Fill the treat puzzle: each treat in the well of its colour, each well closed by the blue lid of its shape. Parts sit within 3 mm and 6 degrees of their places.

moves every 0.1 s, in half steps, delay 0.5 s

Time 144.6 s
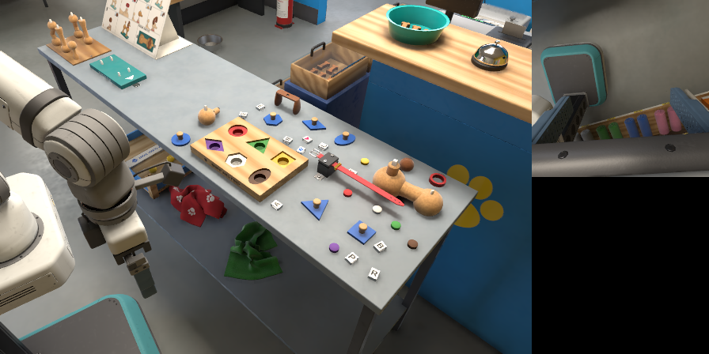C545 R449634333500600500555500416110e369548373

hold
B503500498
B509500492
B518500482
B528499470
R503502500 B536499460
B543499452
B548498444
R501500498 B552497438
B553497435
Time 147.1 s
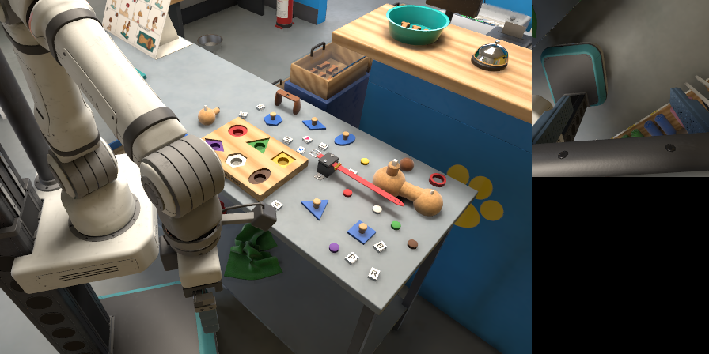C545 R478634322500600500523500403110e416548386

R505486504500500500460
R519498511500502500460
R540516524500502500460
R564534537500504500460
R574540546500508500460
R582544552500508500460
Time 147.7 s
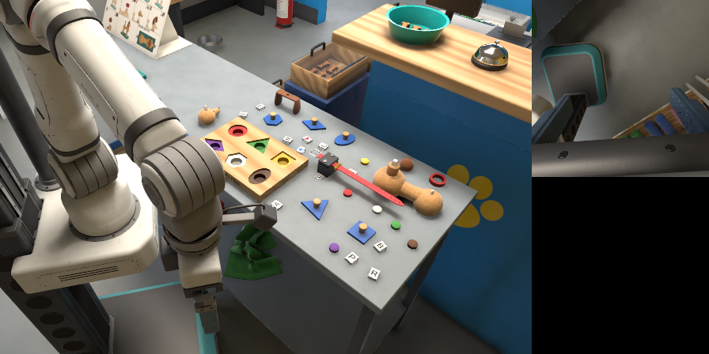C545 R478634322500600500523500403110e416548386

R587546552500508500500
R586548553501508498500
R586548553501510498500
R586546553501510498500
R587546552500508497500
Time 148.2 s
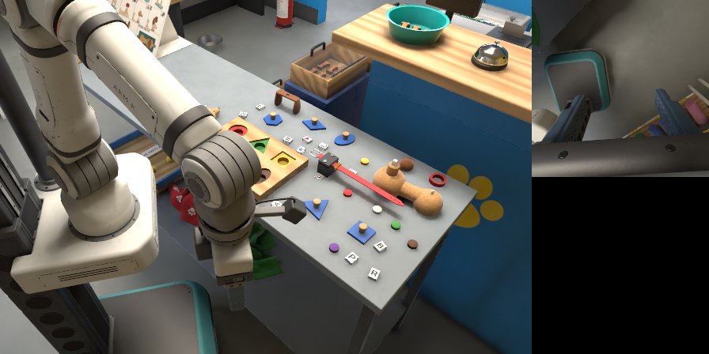C545 R491640330499600500519500402067e424550384

R586548553498508499500
R586548553500510500500
R586548553501510498500
R586548551501508498500
R585546552501508498500
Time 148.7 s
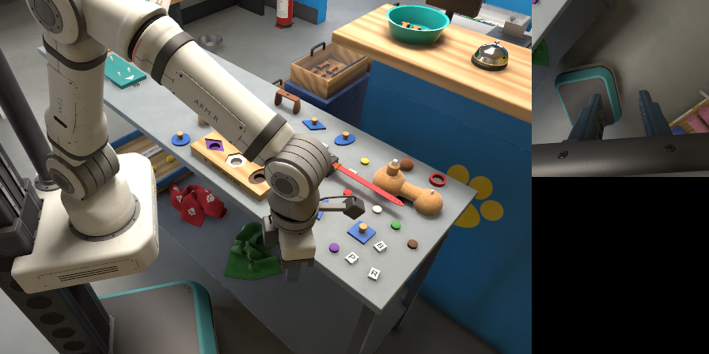C545 R514652345499600500511500401041e440555383

R586546553501508498500
R586548553500508497500
R585548552498510499500
R585548552500510500500
R586548551501508498500
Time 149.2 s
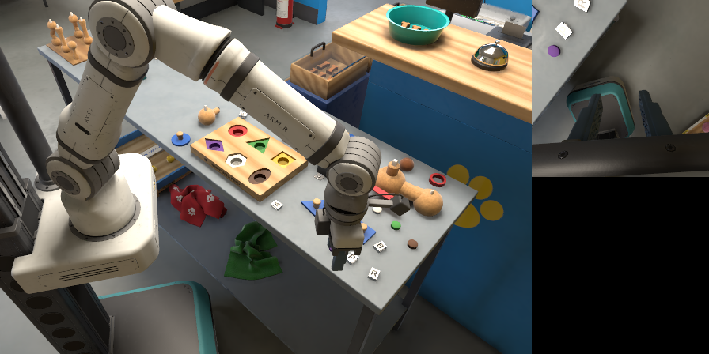C545 R536665359499600500503500400041e458565384

R586548551501508498500
R585548552500508500500
R585550552500510500500
R585552552500510497500
R577548548500508497500
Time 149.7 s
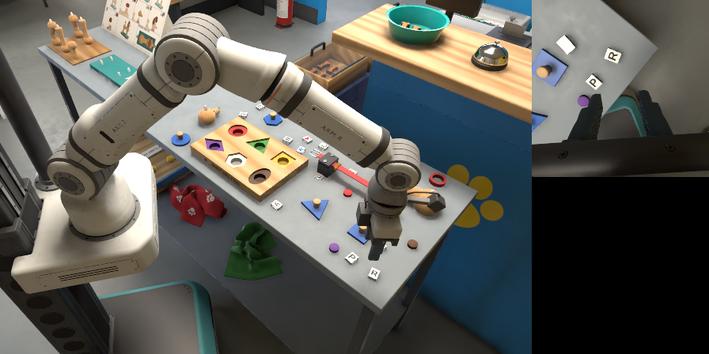C545 R558677373499600500495500400041e477581388

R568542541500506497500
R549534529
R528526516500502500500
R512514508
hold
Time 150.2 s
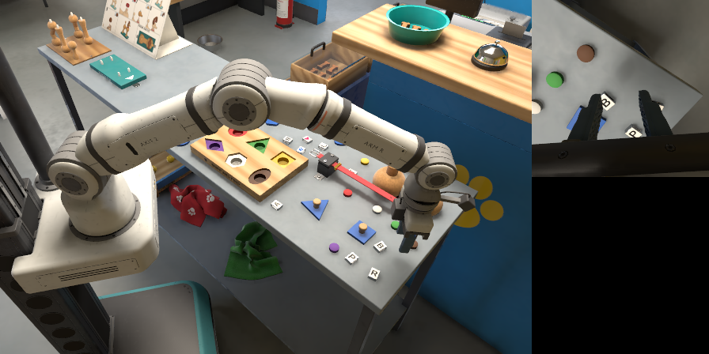C545 R579690387500600500487500401041e493604394

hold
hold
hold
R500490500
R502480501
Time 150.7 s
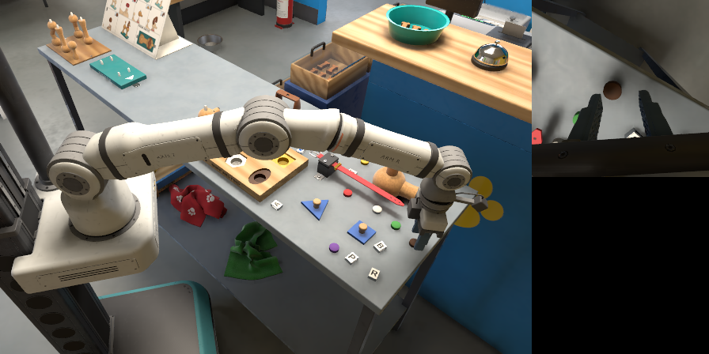C545 R589698392499600500484500401041e498618396

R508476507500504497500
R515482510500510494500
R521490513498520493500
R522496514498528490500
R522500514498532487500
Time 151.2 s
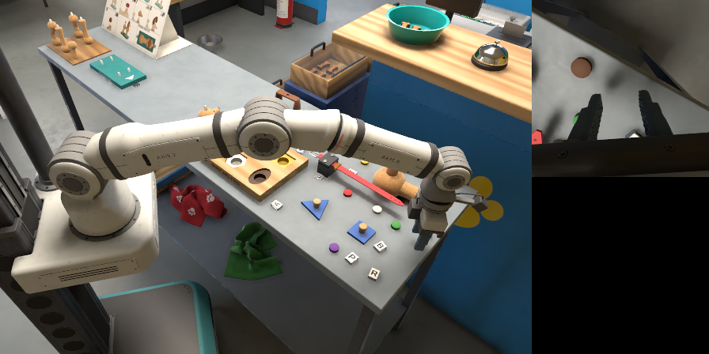C545 R589696392500600500484500401041e498617396

R521500513496532486500
R519502511495532488500
R521504513494532489500
R521506510492532488500
R519510509492530488500
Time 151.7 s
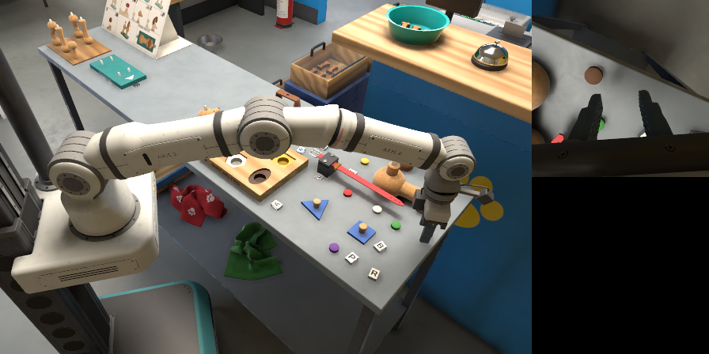C545 R593693395506600498469500405041e498617399

R515514510495522493500
R511518509497512497500
R506514502
hold
hold
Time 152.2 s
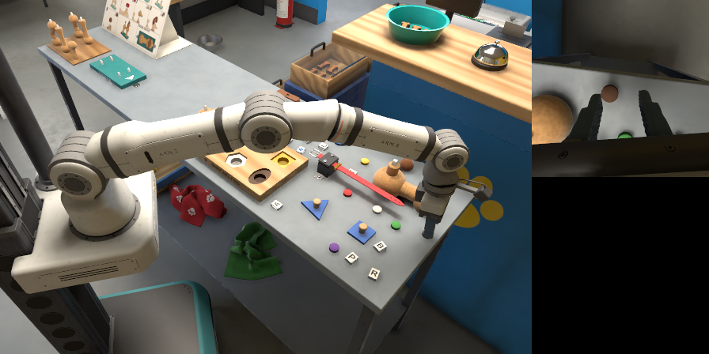C545 R598695398515598490443500418041e498618403

hold
R495512509
R490524515
R491530513
R496526505
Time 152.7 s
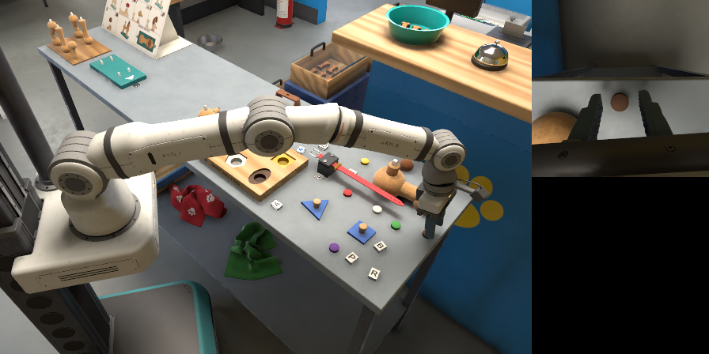C545 R600697400516598486437500423041e499622404

R500516500501498498500
hold
hold
hold
R500500500500500500480
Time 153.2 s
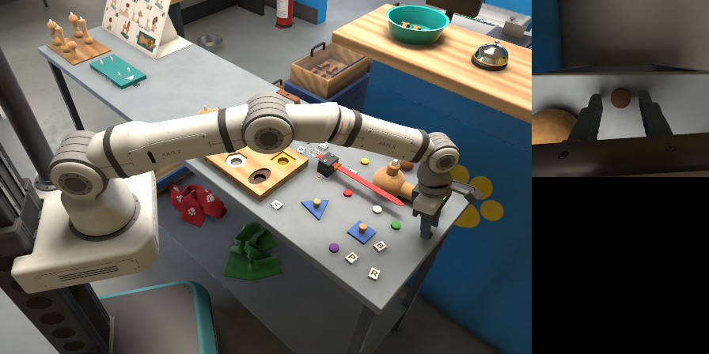C545 R599702402516598486437500423041e499622405

hold
hold
hold
hold
hold
R498496499
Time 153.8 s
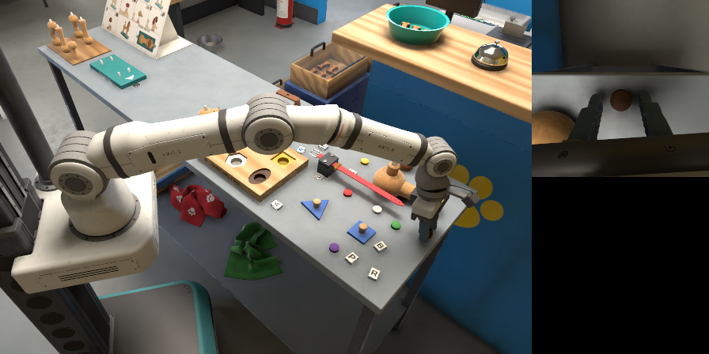C545 R599704402517598487437500422041e499621405

R497486500500500500497
R492472501500500500497
R468458504500500500497
R439452506
R413452509
R398462514500498500500
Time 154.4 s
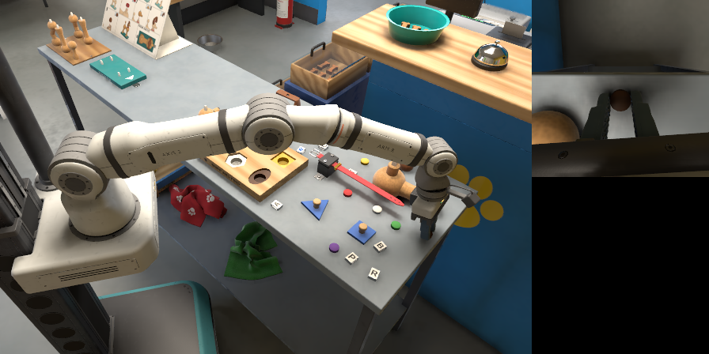C545 R599703401517598487437500422023e499621405

R388474519
R385480522500498503500
R386484525500498503500
R387488529
R389492536500498503500
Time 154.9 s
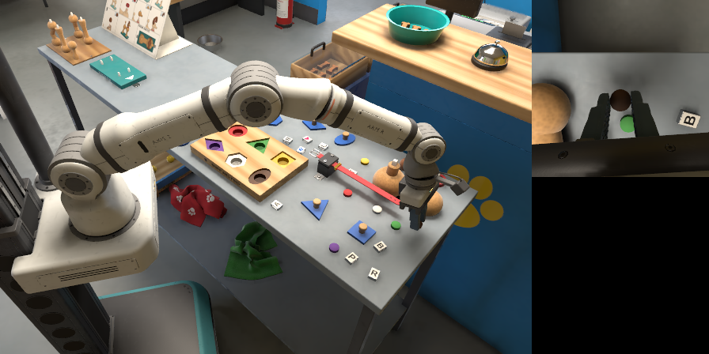C545 R585693403517598487437501422023e488595406

R389494539
R393494544500498500500
R393496547500498500500
R394498551
R399500555500498503500
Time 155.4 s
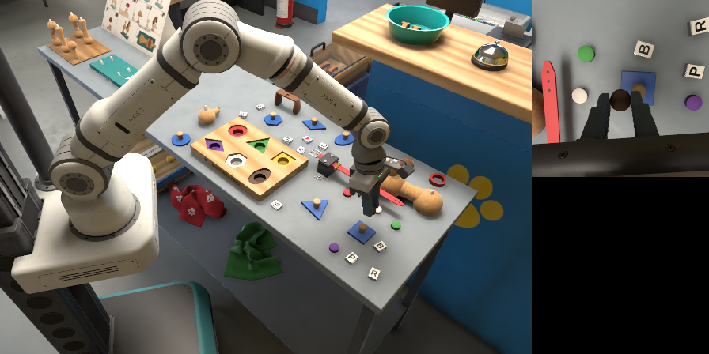C545 R556688409517598487439501421023e470573409

R401500559
R402502564502498501500
R405504566502498501500
R410506567
R418508564500498500500
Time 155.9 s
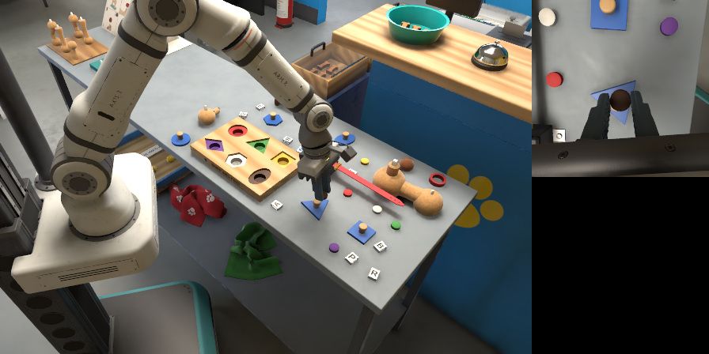C545 R528687421518598487440500420023e454561414

R433510556
R455514540502498501500
R475514523
R489510509
hold
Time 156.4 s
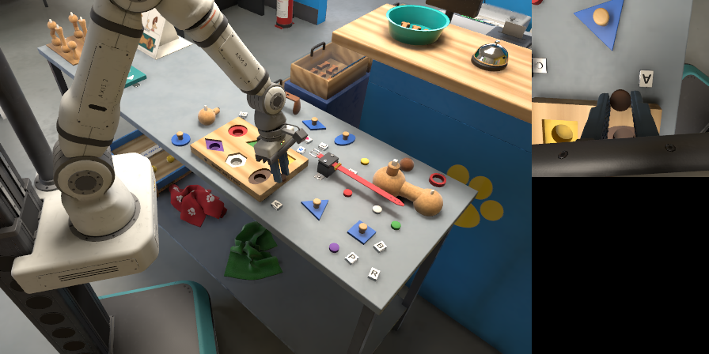C545 R504688437517598488442500419023e441556421

hold
hold
R496510502
R495520503
R495522503
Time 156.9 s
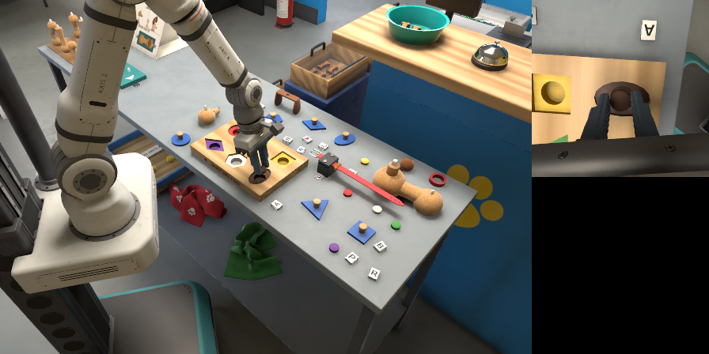C545 R495690444517598488443501418023e440556424

R496516502
R497510500
R497510500
R497512500
R497512500
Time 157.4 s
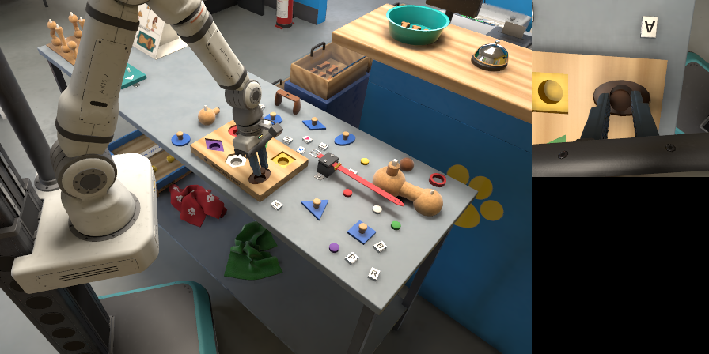C545 R494693445517598488443500418023e441557425

R500510500
R500510500500500500504
hold
hold
hold
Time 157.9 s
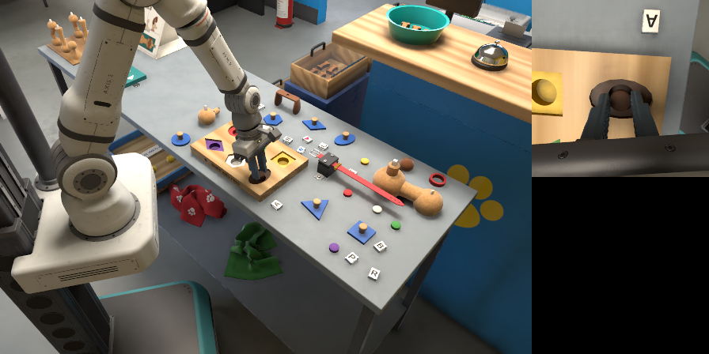C545 R493696445517598488443500418023e443558427

R500498500
R500490500
R504480498
R522474490500494500500
R544474480502484501500
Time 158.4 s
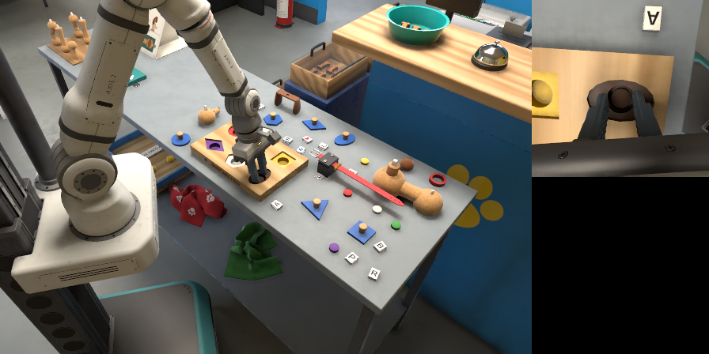C545 R493698445517598488443500418027e444559427

R565480471502474504500
R580484466502468504513
R587488464500464506500
R588490463502460507500
R585494463502460507500
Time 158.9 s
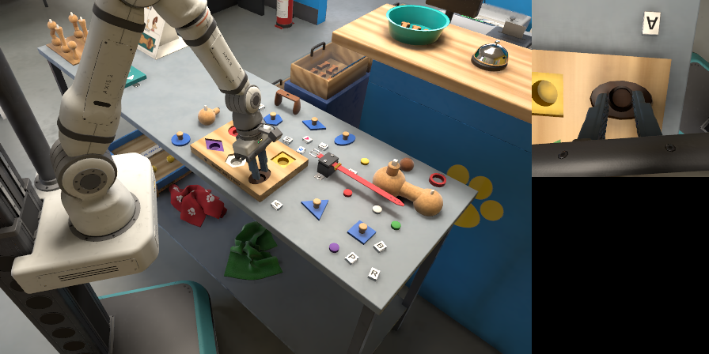C545 R496694444517598489445500416027e443558424

R587494461502460504500
R587496461499462504500
R587498461499462504500
R585500463500462506500
R585500463500460506500
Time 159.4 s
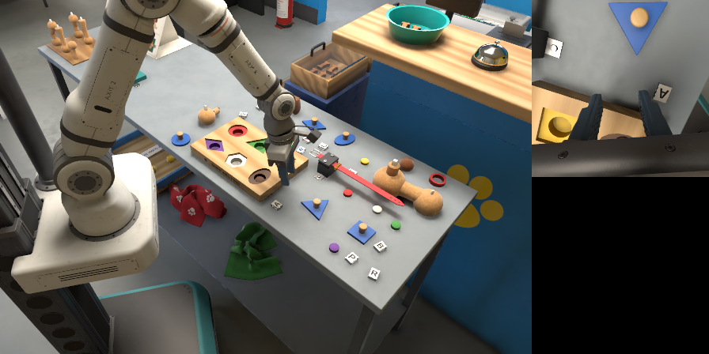C545 R517691435514599496473500404040e453561417

R585502460499460504500
R585504460498462506500
R585504460498462506500
R587506461498462506500
R585510460497462503500
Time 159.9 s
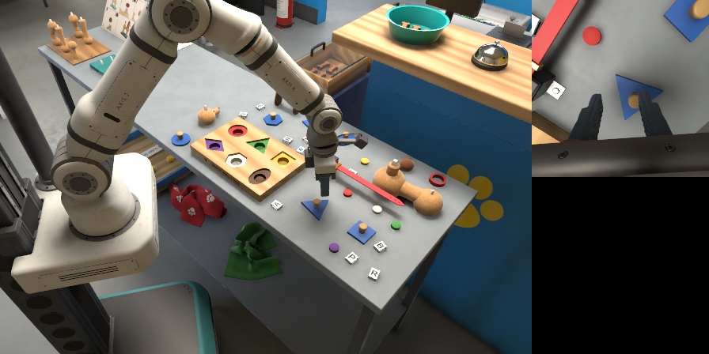C545 R540690426509600501507501400040e467570412

R584514461497462503500
R580518463496464505500
R574524466496466505500
R554528475497478500500
R530526487498488499500
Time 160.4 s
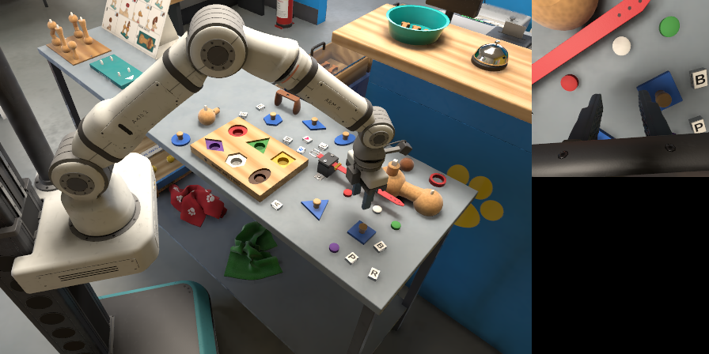C545 R562691416503600502540501409040e482586407

R510514495
hold
R500500500
hold
R500502500
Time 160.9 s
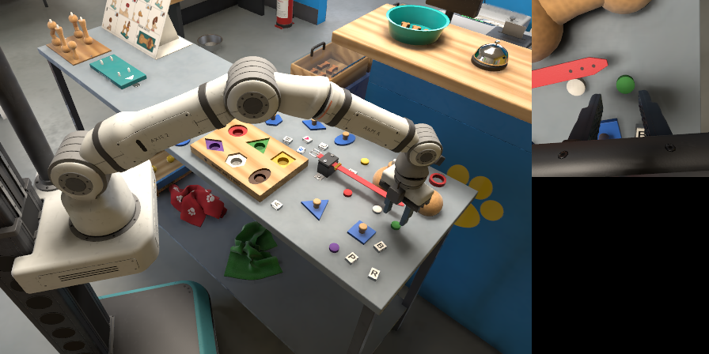C545 R580698408500600500563500423040e493605404

R499510502
R499518504
R499522504
R500518503
R500510500
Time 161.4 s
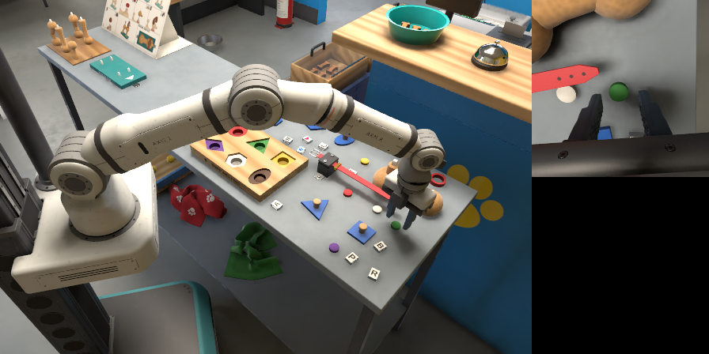C545 R581699408500600500564500423040e494606404

hold
hold
hold
R497500500500500500481
hold
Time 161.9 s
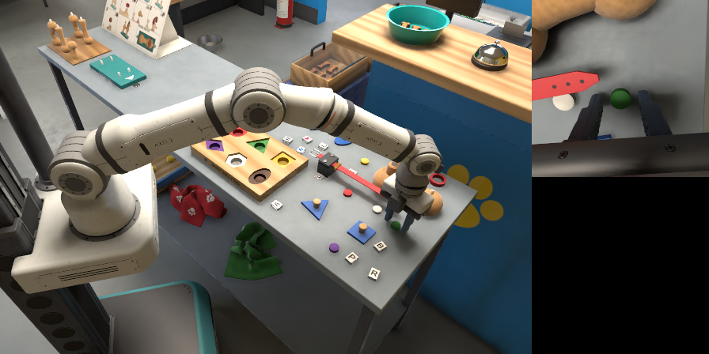C545 R580703408500600500564500423040e495608404

R500500500
hold
hold
hold
hold
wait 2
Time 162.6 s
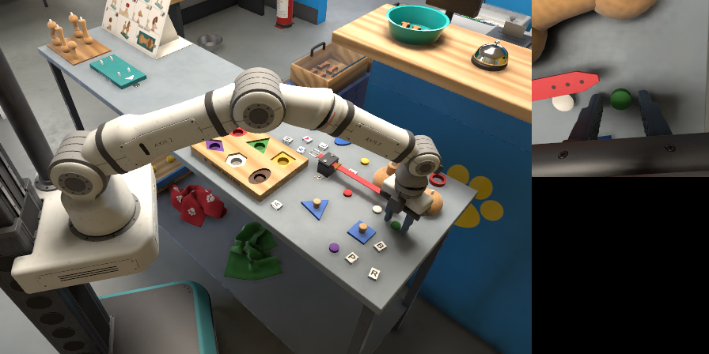C545 R580703408500600500564500423040e495608404

R500498500500500500496
R499492502
R495480503
R481468516
R463458531
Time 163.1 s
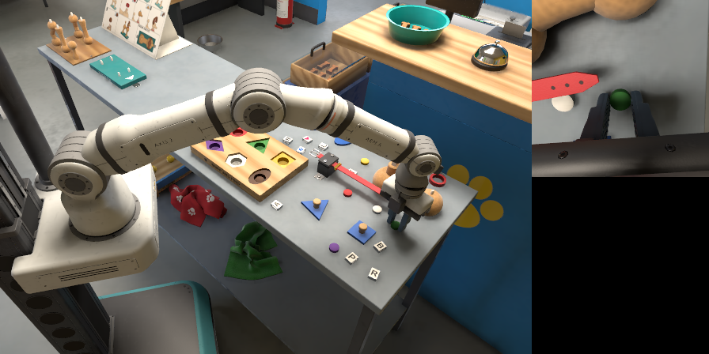C545 R580703408500600500564500423023e495608404

R441456550
R425460562
R414468568
R411472571
R413476573
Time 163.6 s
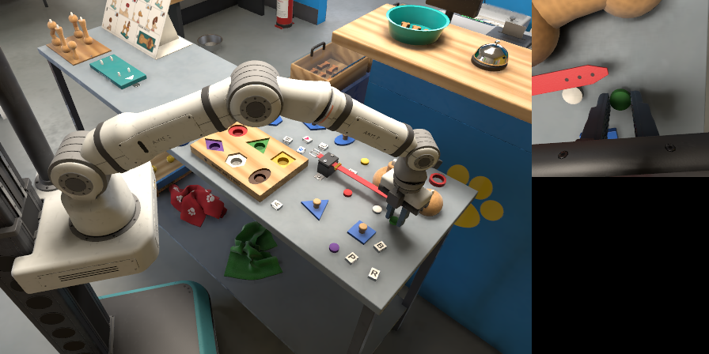C545 R577698411500600500564500423023e491601406

R413480573
R410484573
R410486573
R412488574
R412492574
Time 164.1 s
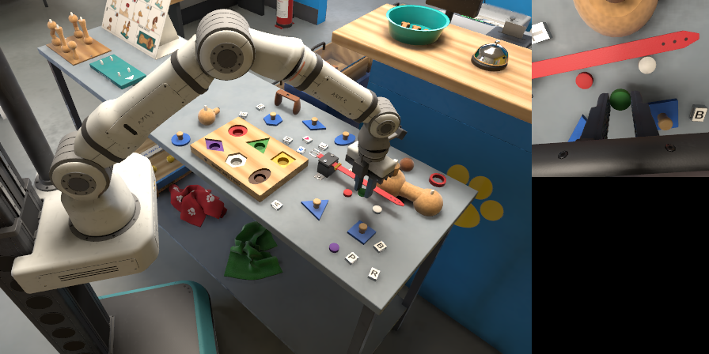C545 R555690428501600500564499423023e477581414

R412494574
R412494574502500501500
R410498573
R411502571
R413506573
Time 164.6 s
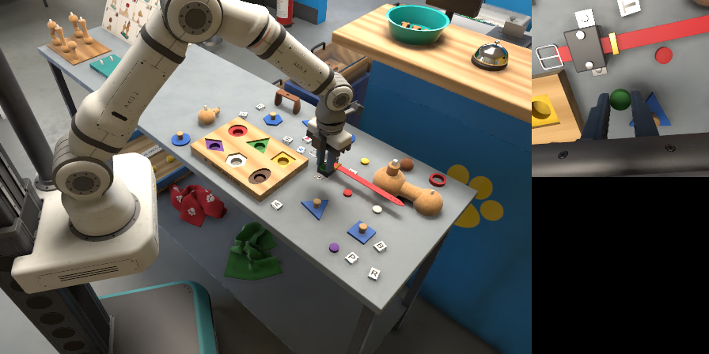C545 R532686447501600499564499423023e463569423

R412508574
R417516568
R429524560
R451530542
R472532523
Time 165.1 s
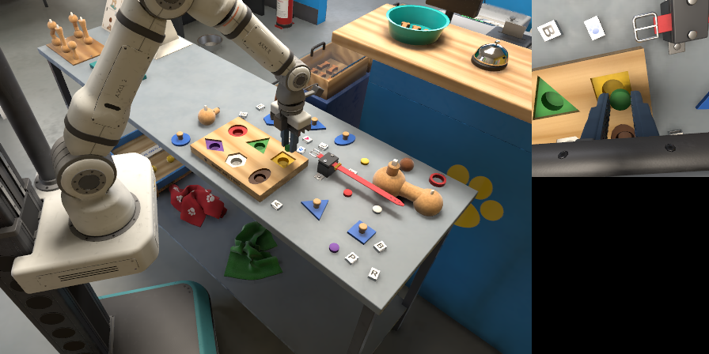C545 R509686466500600500564499423023e451563431

R489524509
hold
R500502500
hold
hold
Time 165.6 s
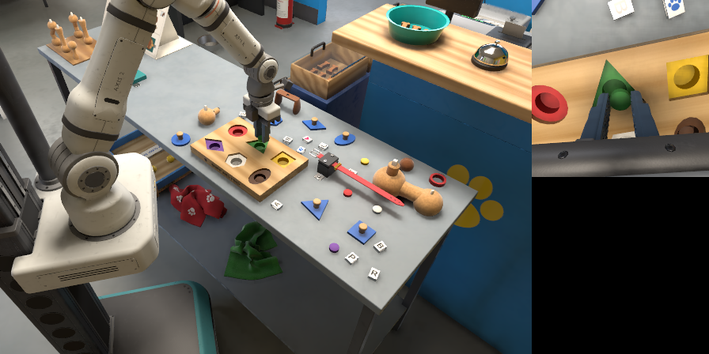C545 R493692479500600500564500423023e446564438

R500504500
R498506499
R497508500
R497508500
R497510500
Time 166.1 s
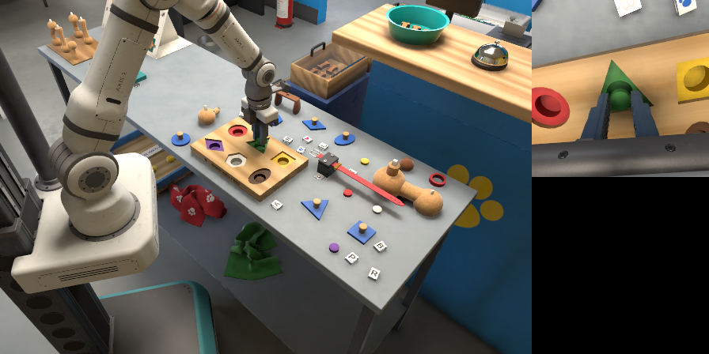C545 R493694479500600500564500423023e446565439

R500510500500500500510
R500506500500500500504
R501500498
R500490497
R504482493
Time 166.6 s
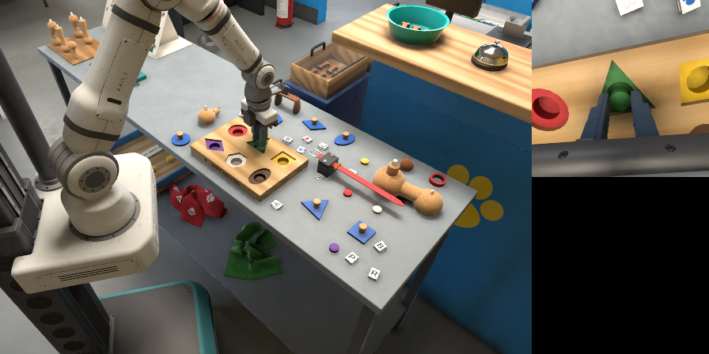C545 R492696479500600500564500423023e447565440

R514482475500498500500
R525484453
R542484430500496500500
R554482417500496500500
R565482413500496500500
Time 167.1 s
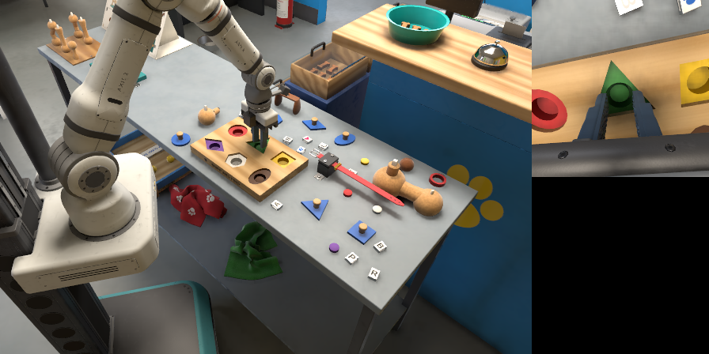C545 R493695479500600500564500423027e447565439

R573482415500494500513
R582484420
R588488426498494499500
R595492434498494499500
R598498442498494499500
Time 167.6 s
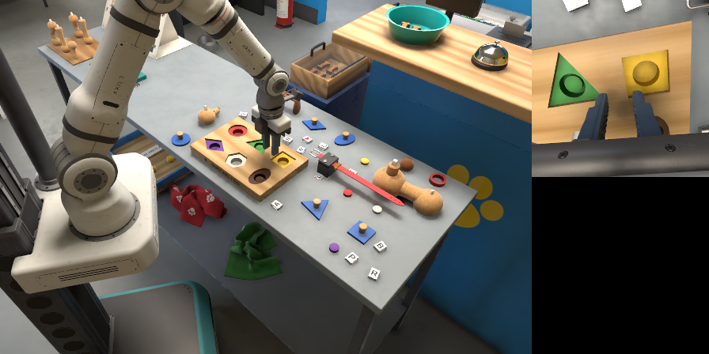C545 R504691461500600500567500425027e450563429

R603504452498496499500
R605512459500494500500
R601526469500494500500
R592542476498496499500
R566550485498496499500
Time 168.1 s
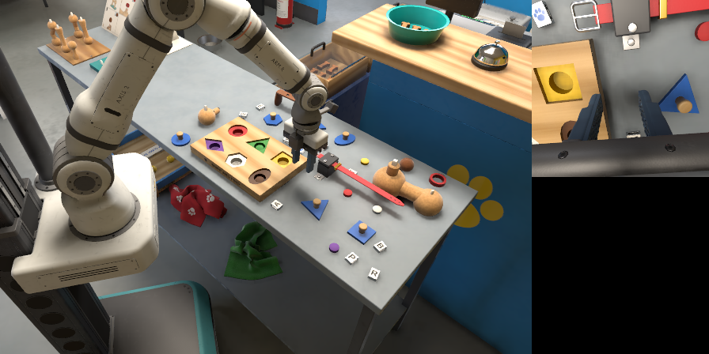C545 R528688443500600500570500429040e461568421

R538550493
R517542499
R504532501
R499518502
hold
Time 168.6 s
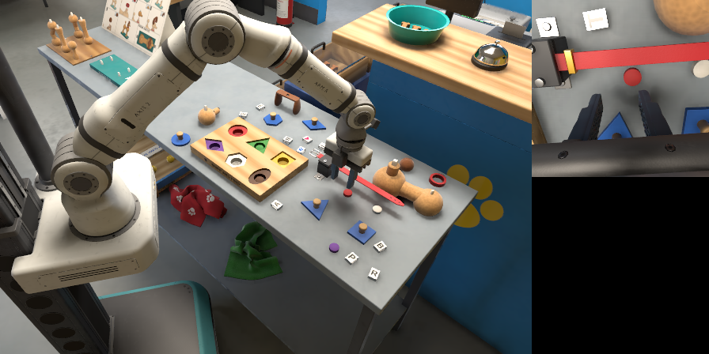C545 R552696436499600500574501432040e478583418

hold
R500498500
hold
hold
R500498500
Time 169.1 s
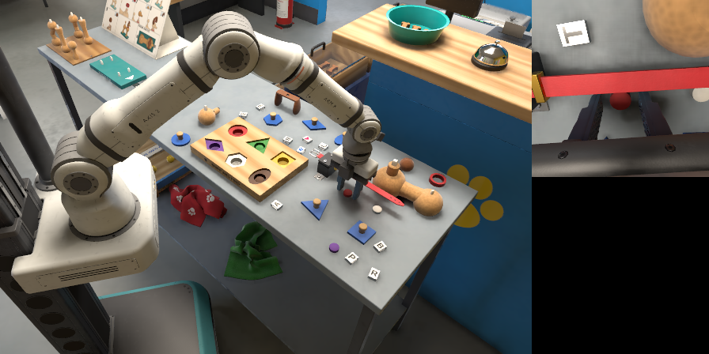C545 R553703436500600500574500433040e481588419

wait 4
R498500499500500500480
hold
R500500500
hold
hold
hold
R500498500
R498488499500500500496
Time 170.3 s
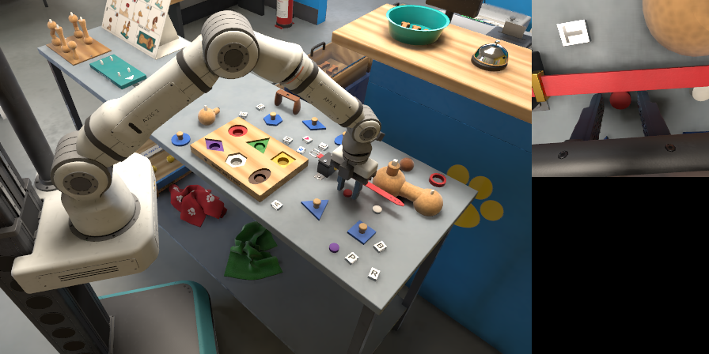C545 R554703436500600500574500433029e481587419

R494472500
R483452504
R468440509
R443438520
R421444530
R408458536500502500500
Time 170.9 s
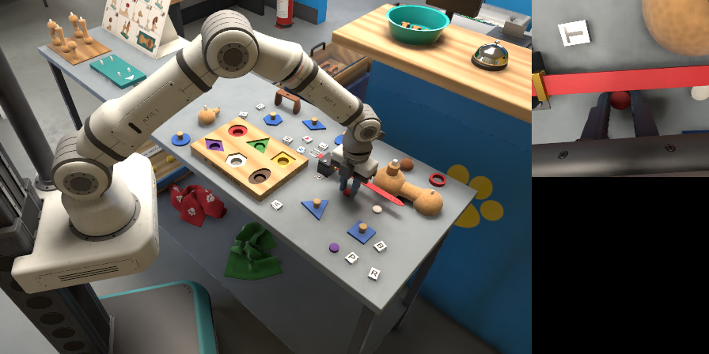C545 R553701436500600500574500433023e480586419

R404472541
R405482545
R406488551
R406494556
R409498559
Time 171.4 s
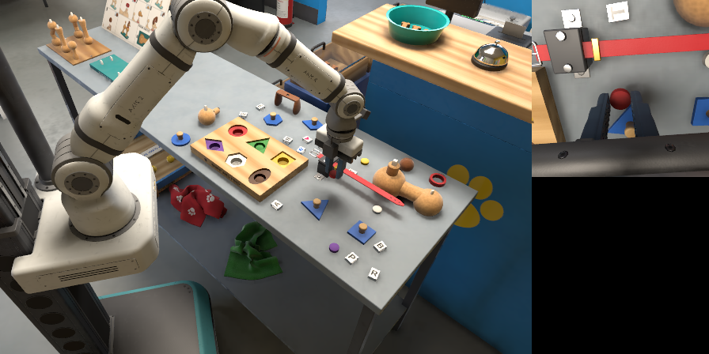C545 R538687441501600500574499432023e466571420

R411502563
R414506566502502501500
R420510571
R423512574
R426514579
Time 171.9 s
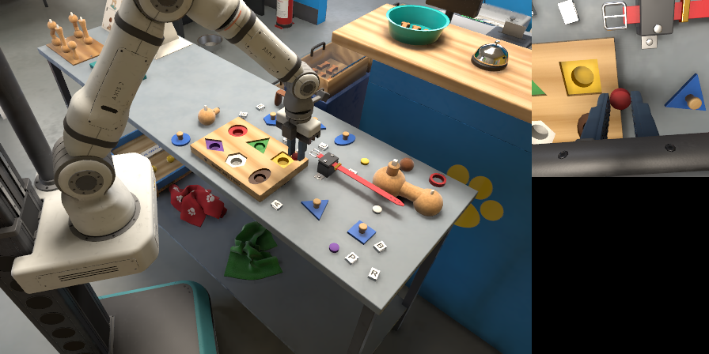C545 R513684454501600500573499432023e451562425

R429514582
R434518583
R438520584
R447522576
R458520564502502501500
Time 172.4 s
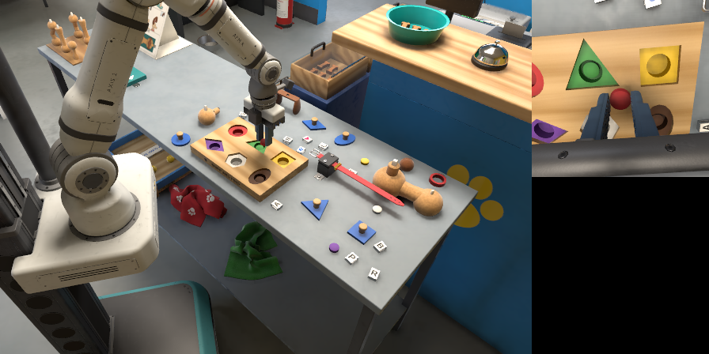C545 R492686473501600500573499431023e442560433

R473518543
R485518527
hold
R497504503
hold
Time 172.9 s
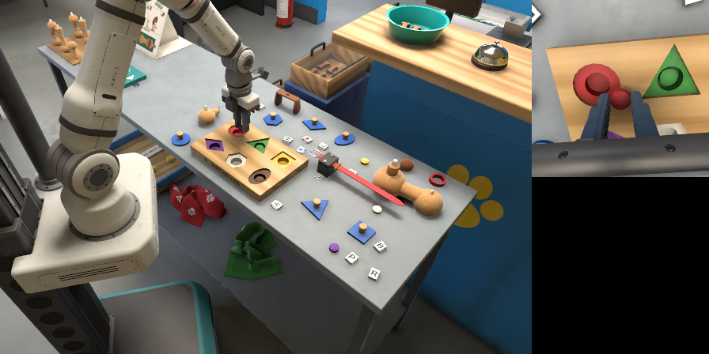C545 R477692492500600500572500431023e438563444

hold
R501506498
R501514498
R500516500
R500514500
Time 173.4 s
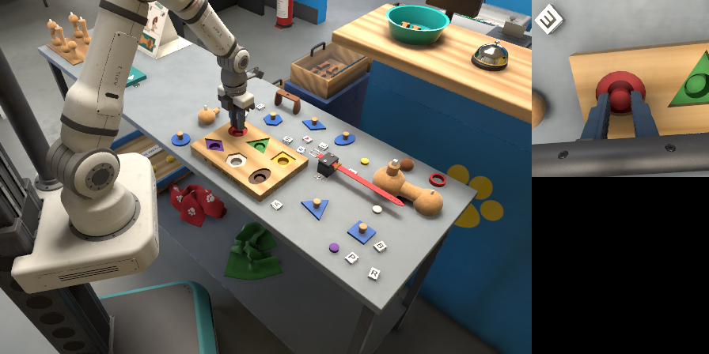C545 R475694496500600500572500431023e438564447

R500512500
R500512500500500500510
R500508500500500500504
R498500499
R498488499
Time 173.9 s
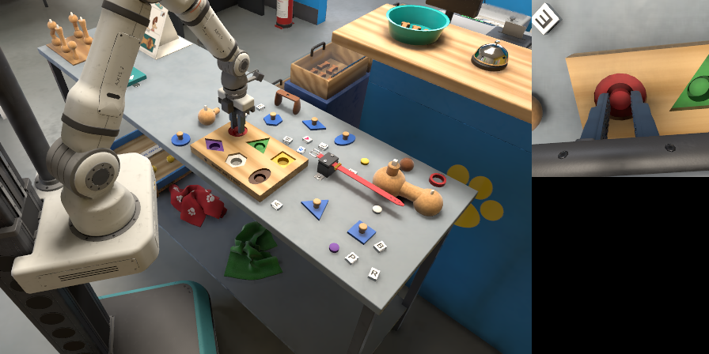C545 R475697496500600500572500431023e439566449

R503480500
R523476501
R546476502
R574478503
R594482502500500500513
